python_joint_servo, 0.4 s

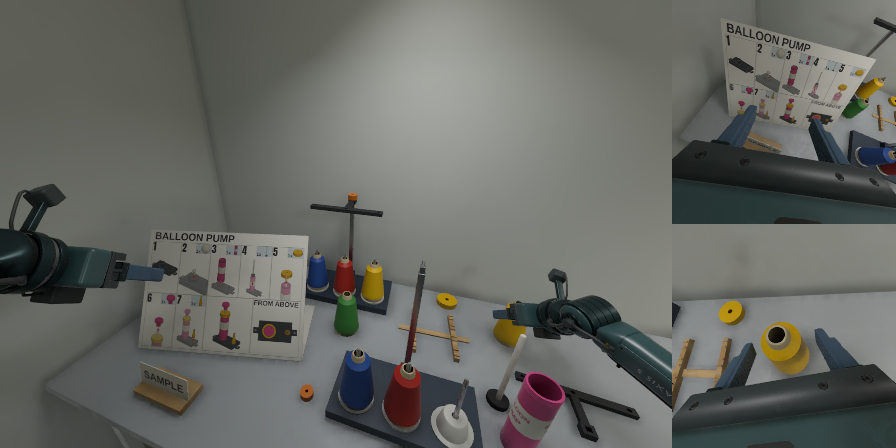R joints 19 58 -16 85 -134 48 20, 574 -506 81, 72 -12 -69, -17 -98 -1, 83. L joints 76 77 -59 124 -112 65 38, 503 294 311, 75 -16 -64, -21 -98 1, 74. Torso joints 397. Base. Head -5 24. Camera 121 -8 559, 91 -8 -41, -9 -100 0
right.servo_j([0.339, 1.006, -0.280, 1.490, -2.344, 0.845, 0.342])
right.gripper.move(0.083)
left.servo_j([1.324, 1.340, -1.034, 2.168, -1.961, 1.126, 0.669])
left.gripper.move(0.074)
torso.move(0.397)
base.move(0.000, 0.000, 0.000)
head.move(-0.090, 0.424)

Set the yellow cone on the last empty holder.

right.servo_j([0.353, 0.994, -0.287, 1.471, -2.348, 0.841, 0.332])
